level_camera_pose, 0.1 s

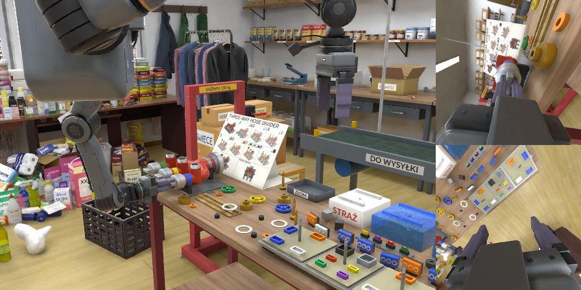R 252 154 888, 0 100 0, 13 0 -99, 94. L -194 541 1482, 80 0 59, 2 100 -2, 13. Base. Camera 606, 0 25 97, 100 2 0
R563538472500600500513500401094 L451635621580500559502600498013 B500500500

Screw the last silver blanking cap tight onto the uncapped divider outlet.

L452635620580500559502600497024
